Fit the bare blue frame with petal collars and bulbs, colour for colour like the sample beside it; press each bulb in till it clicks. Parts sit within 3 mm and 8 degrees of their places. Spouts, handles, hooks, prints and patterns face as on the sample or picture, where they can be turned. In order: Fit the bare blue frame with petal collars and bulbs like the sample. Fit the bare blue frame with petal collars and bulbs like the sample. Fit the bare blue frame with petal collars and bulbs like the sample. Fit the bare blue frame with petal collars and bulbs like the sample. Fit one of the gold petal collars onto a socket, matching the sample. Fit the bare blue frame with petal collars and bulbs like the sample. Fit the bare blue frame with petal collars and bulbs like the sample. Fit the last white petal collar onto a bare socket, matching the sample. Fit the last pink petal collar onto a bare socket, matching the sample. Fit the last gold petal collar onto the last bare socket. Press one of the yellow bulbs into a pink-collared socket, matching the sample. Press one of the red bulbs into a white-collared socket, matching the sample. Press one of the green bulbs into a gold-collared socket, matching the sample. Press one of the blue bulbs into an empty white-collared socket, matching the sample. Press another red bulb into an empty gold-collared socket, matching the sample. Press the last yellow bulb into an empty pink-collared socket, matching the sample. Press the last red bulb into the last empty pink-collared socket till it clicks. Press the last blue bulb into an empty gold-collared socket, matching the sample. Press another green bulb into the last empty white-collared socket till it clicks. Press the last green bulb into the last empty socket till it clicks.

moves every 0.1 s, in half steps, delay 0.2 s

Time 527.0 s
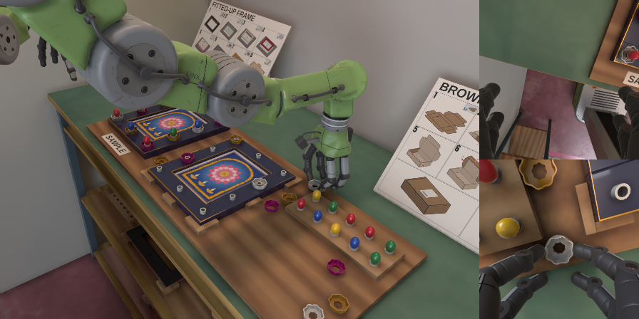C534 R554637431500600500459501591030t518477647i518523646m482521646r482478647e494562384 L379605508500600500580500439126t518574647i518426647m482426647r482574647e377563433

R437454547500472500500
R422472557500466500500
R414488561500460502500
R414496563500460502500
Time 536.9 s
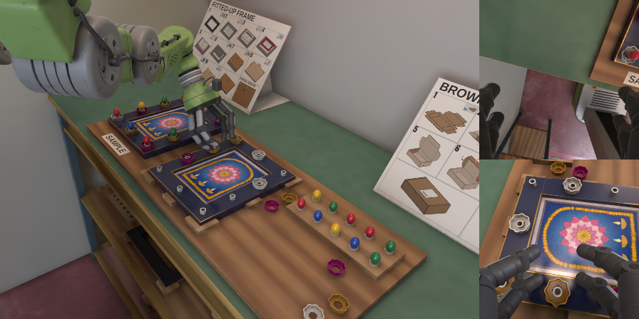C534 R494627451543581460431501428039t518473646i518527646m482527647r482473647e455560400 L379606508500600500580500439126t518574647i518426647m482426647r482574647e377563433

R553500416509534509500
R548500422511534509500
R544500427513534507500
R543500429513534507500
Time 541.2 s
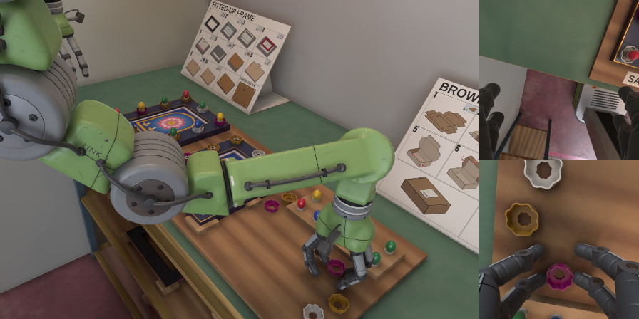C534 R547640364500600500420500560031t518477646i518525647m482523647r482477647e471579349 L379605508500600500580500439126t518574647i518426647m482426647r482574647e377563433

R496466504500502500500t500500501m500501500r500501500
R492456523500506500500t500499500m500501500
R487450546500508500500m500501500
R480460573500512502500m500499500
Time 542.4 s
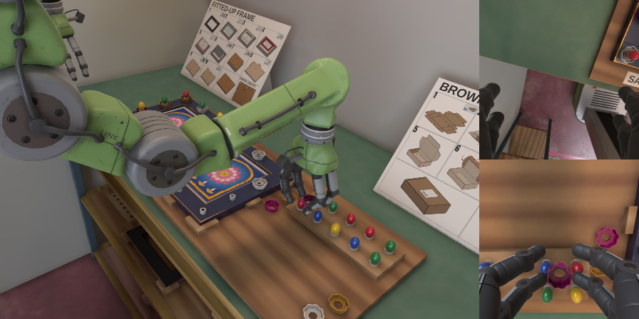C534 R536628404501600499440501580028t518478646i518522646m482523647r482478647e472576364 L379605508500600500580500439126t518574647i518426647m482426647r482574647e377563433

R472500594502518500500
R474502581502514500500
R481504564502510500500
R487506544
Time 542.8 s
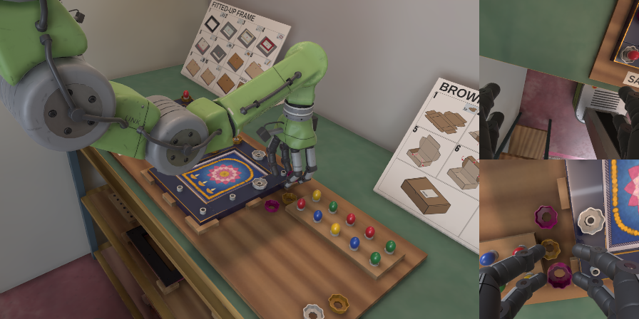C534 R530628425500600499453501588028t518478646i518522646m482523647r482478647e475574374 L379605508500600500580500439126t518574647i518426647m482426647r482574647e377563433

R493508525502502500500
hold
R500500500
hold
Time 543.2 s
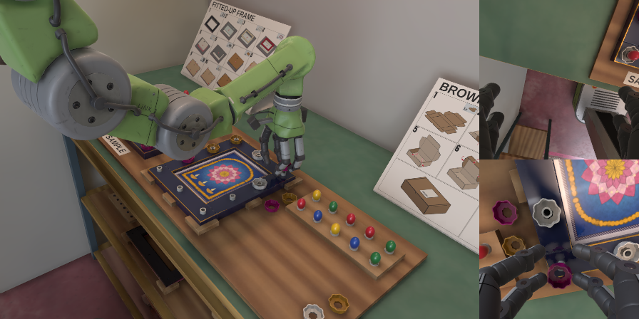C534 R527629434500600499456501590028t518478646i518522646m482523647r482478647e475573378 L379605508500600500580500439126t518574647i518426647m482426647r482574647e377563433

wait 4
R500500496
hold
R500498496
hold
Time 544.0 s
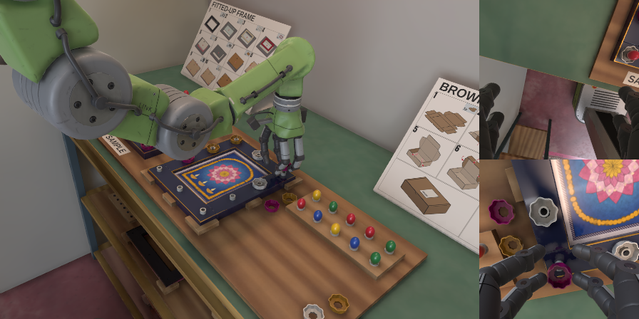C534 R527630434500600500456500590028t518478646i518522646m482523647r482478647e475574377 L379605508500600500580500439126t518574647i518426647m482426647r482574647e377563433

hold
R500508500
R500516500
R500518498
R500514498
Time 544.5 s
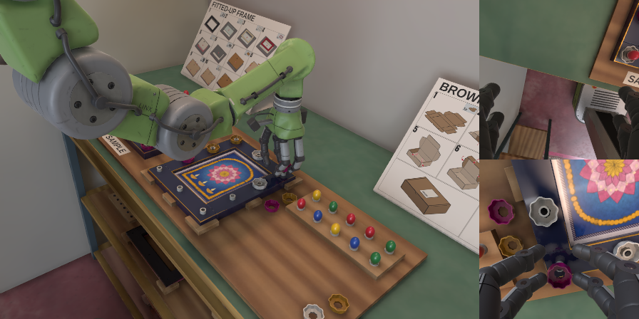C534 R527631434500600499456500590028t518478646i518522646m482523647r482478647e475574378 L379605508500600500580500439126t518574647i518426647m482426647r482574647e377563433

R500510498
R500508498t500497500i500503500m500503500r500497500
R500506498t500495500i500505500m500505500r500495500
R500504498
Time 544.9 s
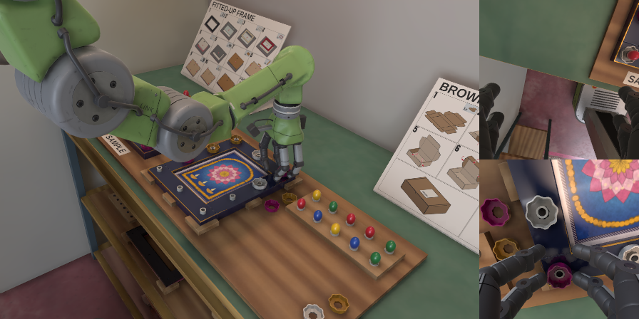C534 R528634434500600499456500590029t518478647i518523646m482523647r482477647e475575378 L379605508500600500580500439126t518574647i518426647m482426647r482574647e377563433

hold
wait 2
R498496498
R500492498
R500482496
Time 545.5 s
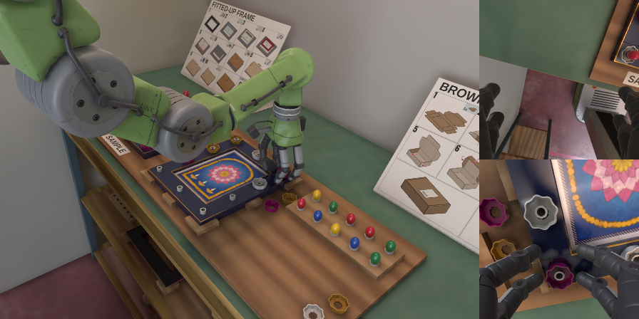C534 R528635434500600500456500590038t518473647i518527646m482527647r482473647e475575377 L379605508500600500580500439126t518574647i518426647m482426647r482574647e377563433

R501472488
R504472465
R509480437
R515486410
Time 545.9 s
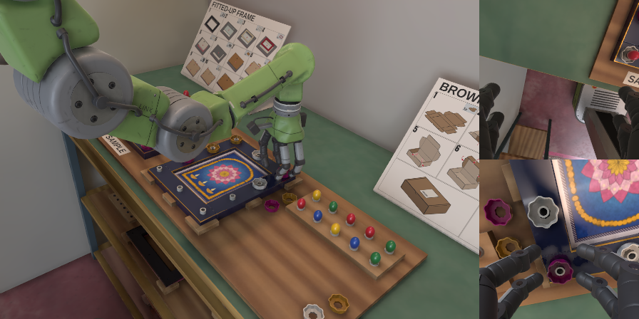C534 R528631432500600500456500590038t518473647i518527646m482527647r482473647e475575376 L379605508500600500580500439126t518574647i518426647m482426647r482574647e377563433

R517492394500498500500
R518498387500496500500
R518500387498496500500
R518500387498496500500
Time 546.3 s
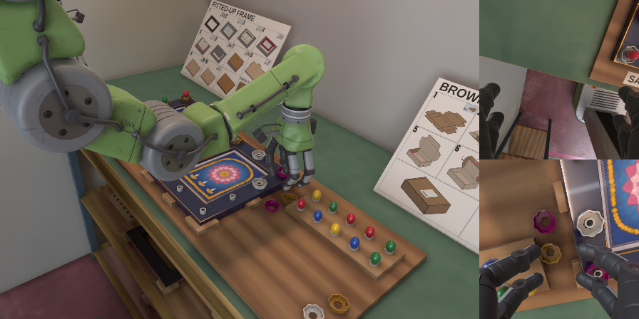C534 R531628413500600501455500589038t518473647i518527646m482528647r482473647e471578364 L379605508500600500580500439126t518574647i518426647m482426647r482574647e377563433

R518500387498496500500
R518500387498496500500
R518500385498496500500
R518500385
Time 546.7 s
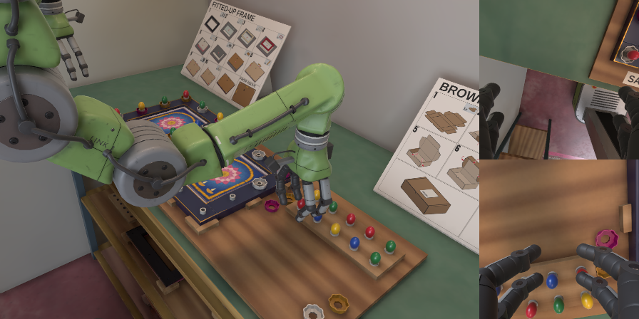C534 R535628390500600500452500588038t518473647i518527646m482528647r482473647e467579355 L379605508500600500580500439126t518574647i518426647m482426647r482574647e377563433

R518500387498496500500
R518502389
R519506391
R516512406498498498500
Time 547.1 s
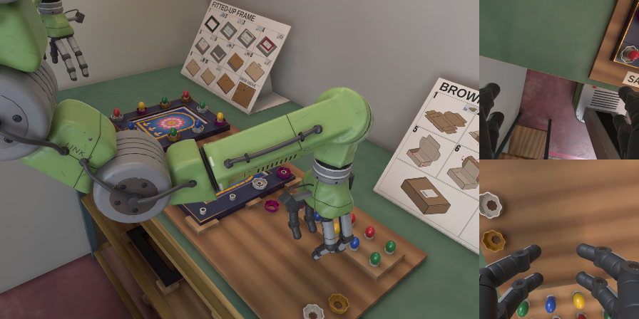C534 R539628366500600500450499586038t518473647i518527646m482528647r482473647e465579348 L379605508500600500580500439126t518574647i518426647m482426647r482574647e377563433

R512518424
R507522453
R503522475
R501514492500500500500
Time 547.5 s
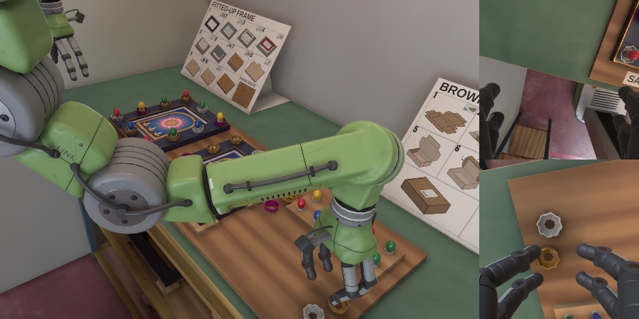C534 R543631348500600500449500586038t518473647i518527646m482528647r482473647e466580345 L379605508500600500580500439126t518574647i518426647m482426647r482574647e377563433

hold
hold
hold
hold
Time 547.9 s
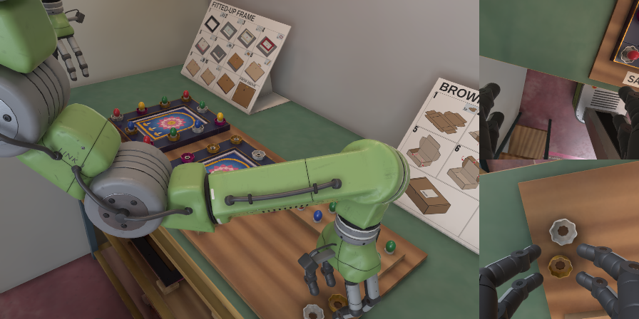C534 R543634346500600500449500586038t518473647i518527646m482528647r482473647e466580345 L379605508500600500580500439126t518574647i518426647m482426647r482574647e377563433

hold
R498498500
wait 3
R498512500500508500500
R496522500500518500500
R496524500500518500500
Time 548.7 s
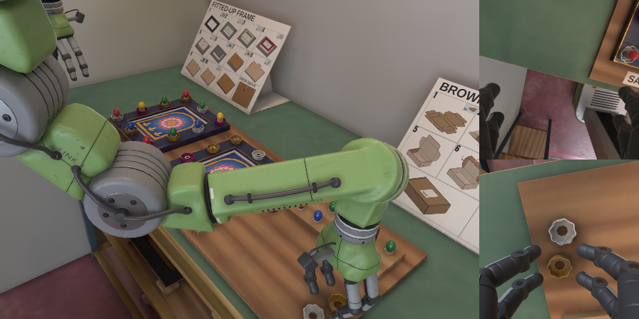C534 R543634346500600500449500586038t518473647i518527646m482528647r482473647e466581345 L379605508500600500580500439126t518574647i518426647m482426647r482574647e377563433

R498520500500514500500t500503500i500498500m500497500r500503500
R500514500t500505500i500495500m500495500r500505500
R500508500
Rt500501500i500498500r500502500
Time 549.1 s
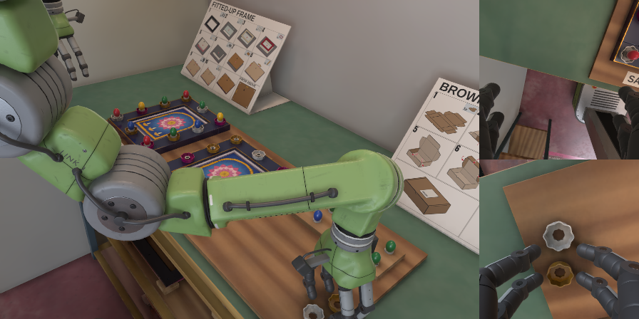C534 R542639346500600500460500592036t518474647i518527646m482526647r482474647e466582345 L379605508500600500580500439126t518574647i518426647m482426647r482574647e377563433

Rt500501500i500499500m500497500r500502500
R498496498i500499500m500499500r500501500
R498490498
R496476500
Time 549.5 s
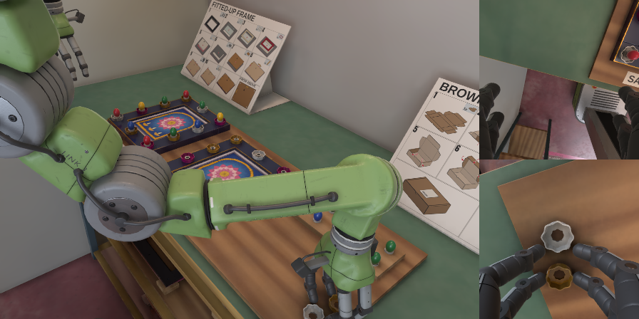C534 R543640346500600500460500592030t518477646i518523646m482523647r482477647e466582345 L379605508500600500580500439126t518574647i518426647m482426647r482574647e377563433

R495462507
R485452530500498500500
R474450555500496500500
R460462577500496500500
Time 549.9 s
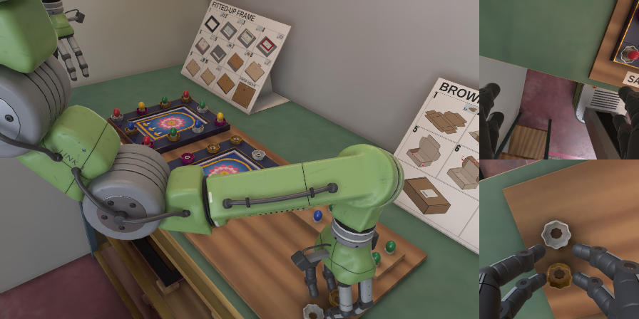C534 R542634348500600500460500591028t518478646i518522646m482522647r482478647e465581345 L379605508500600500580500439126t518574647i518426647m482426647r482574647e377563433

R448480592500494500500
R438494595500492500500
R433498592500492502500
R429500586502492502500
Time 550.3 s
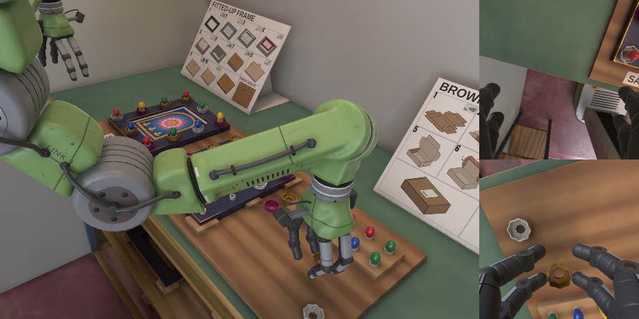C534 R533627365501600499456501590028t518478646i518522646m482522647r482478647e458581348 L379605508500600500580500439126t518574647i518426647m482426647r482574647e377563433

R422502583502492502500
R418502579502492502500
R414500576502492502500
R411500570502492502500
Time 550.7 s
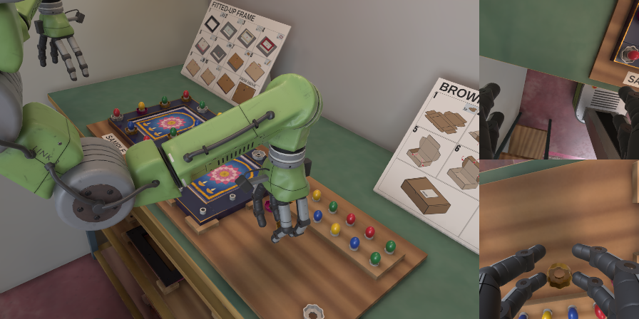C534 R517627383501600499451501587028t518478646i518522646m482522647r482478647e450582348 L379605508500600500580500439126t518574647i518426647m482426647r482574647e377563433

R407502566502492502500
R404502563502492500500
R402502559502492502500
R401500555502492502500
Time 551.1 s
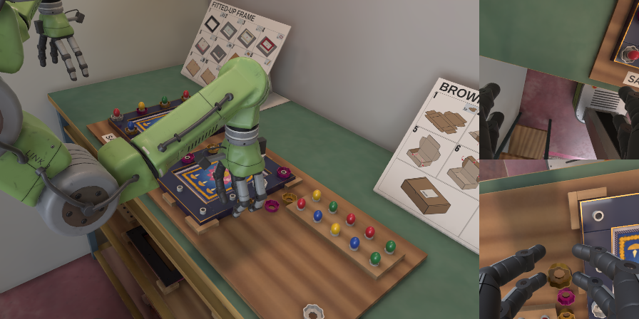C534 R498627399501600499446501584028t518478646i518522646m482522647r482478647e445583345 L379605508500600500580500439126t518574647i518426647m482426647r482574647e377563433

R401502551500494502500
R410504542500496502500
R425506532502496502500
R446508522
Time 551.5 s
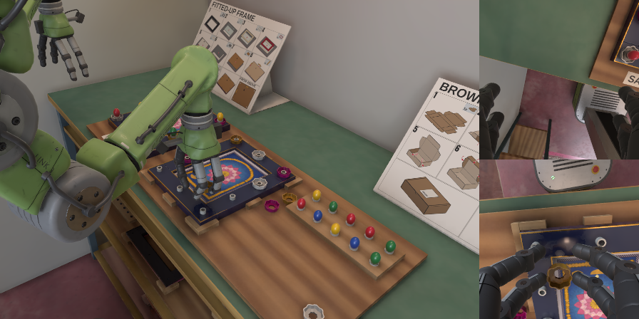C534 R477628410501600499442502581028t518478646i518522646m482522647r482478647e444584344 L379605508500600500580500439126t518574647i518426647m482426647r482574647e377563433

R467508512
R486506503
R496502500
hold
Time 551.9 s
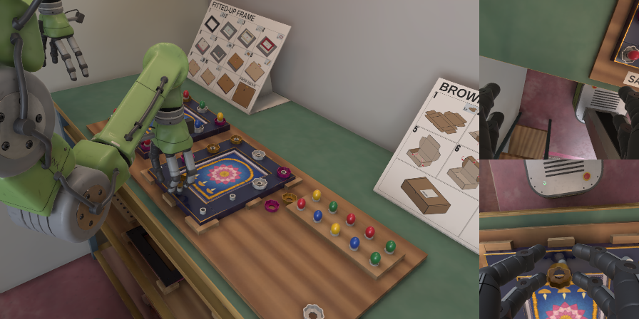C534 R467630414501600499441501580028t518478646i518522646m482522647r482478647e444585343 L379605508500600500580500439126t518574647i518426647m482426647r482574647e377563433

hold
hold
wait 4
R502508498
R502516500
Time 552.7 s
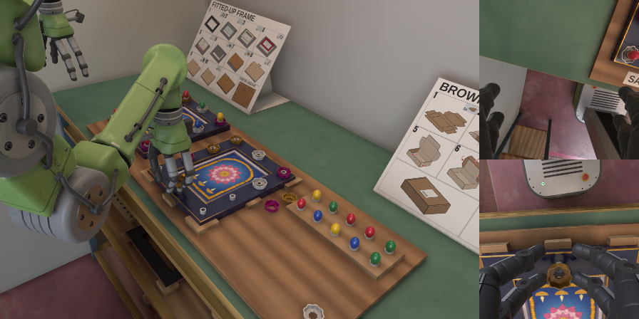C534 R467630415500600500441500580028t518478646i518522646m482522647r482478647e444585343 L379605508500600500580500439126t518574647i518426647m482426647r482574647e377563433

R502518500
R500514498500498500500
R500512498
R500510498t500497500i500503500m500503500r500497500
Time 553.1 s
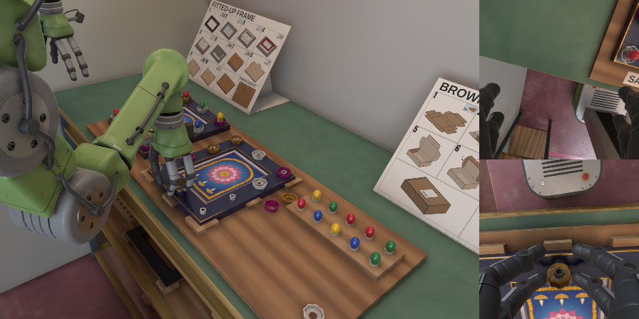C534 R468633415500600499440501580028t518478646i518522646m482522647r482478647e444586343 L379605508500600500580500439126t518574647i518426647m482426647r482574647e377563433

R500508498t500495500i500505500m500505500r500495500
R500504496t500495500
hold
R500500498
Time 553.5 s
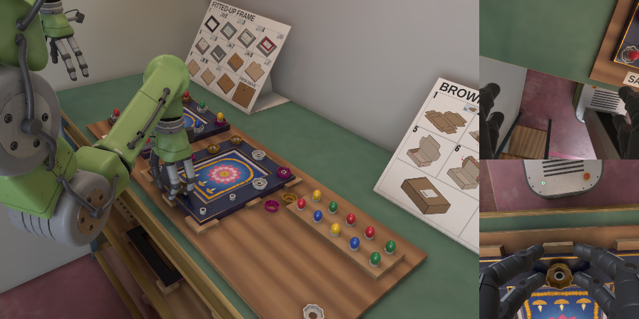C534 R468635415500600499440501580035t518475647i518525646m482525647r482475647e444587343 L379605508500600500580500439126t518574647i518426647m482426647r482574647e377563433

hold
hold
R500496498m500501500
R500492498
R502484496
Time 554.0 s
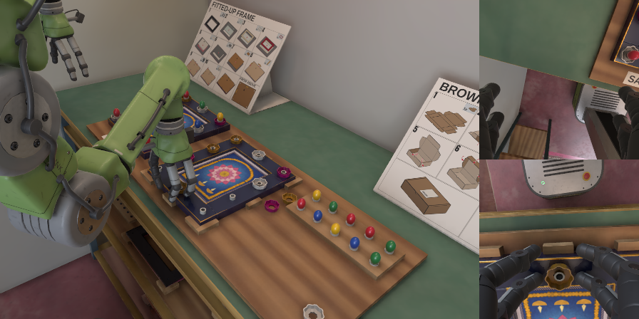C534 R468635415500600500440501580038t518473647i518527646m482527647r482473647e444587343 L379605508500600500580500439126t518574647i518426647m482426647r482574647e377563433

R508476495
R529474489
R552478482500502500500
R576486474
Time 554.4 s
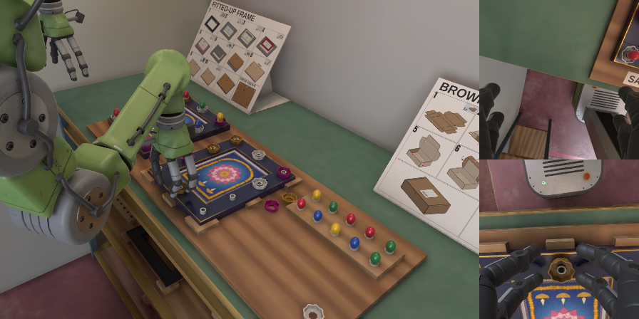C534 R470631414500600500440500580038t518473647i518527646m482527647r482473647e444586344 L379605508500600500580500439126t518574647i518426647m482426647r482574647e377563433

R593492466500502500500
R598496459
R600498453500504498500
R597498447500504498500
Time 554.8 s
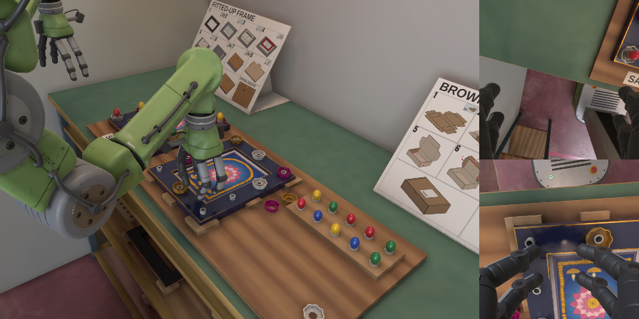C534 R488629408499600500441500581038t518473647i518527646m482527647r482473647e446584346 L379605508500600500580500439126t518574647i518426647m482426647r482574647e377563433

R592498440500504498500
R585500433
R581498429498504498500
R576498421
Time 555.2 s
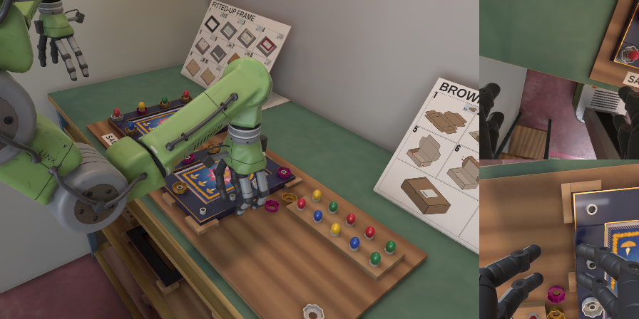C534 R508629396499600500443499582038t518473647i518527646m482527647r482473647e450583349 L379605508500600500580500439126t518574647i518426647m482426647r482574647e377563433

R567500414500504498500e518488496 Le500502500
R558500407500504498500
R550498404
R541498399498504498500
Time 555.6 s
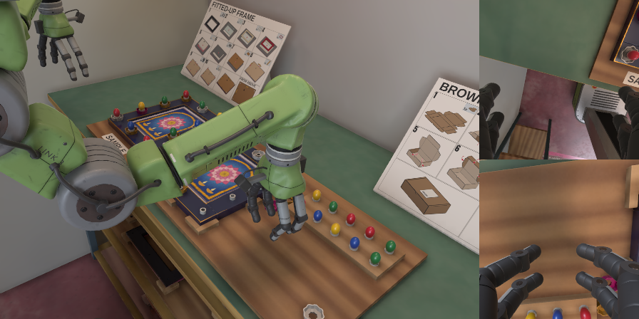C534 R523629378499600501446499584038t518473647i518527646m482527647r482473647e454581348 L379605508500600500580500439126t518574647i518426647m482426647r482574647e377563433

R533500396
R523502393498502498500
R515506396498502498500
R507512411
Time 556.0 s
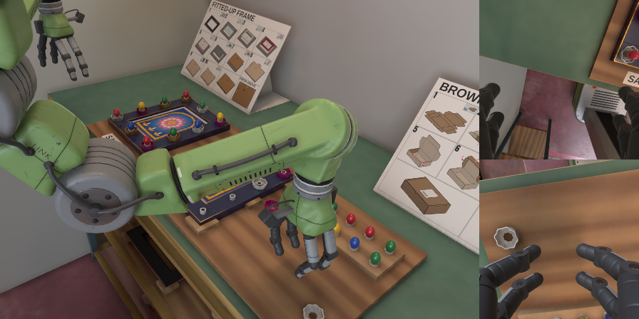C534 R530629356500600500447500585038t518473647i518527646m482527647r482473647e456581346 L379605508500600500580500439126t518574647i518426647m482426647r482574647e377563433

R502518427
R499522454
R498520478
R497512492500502500500
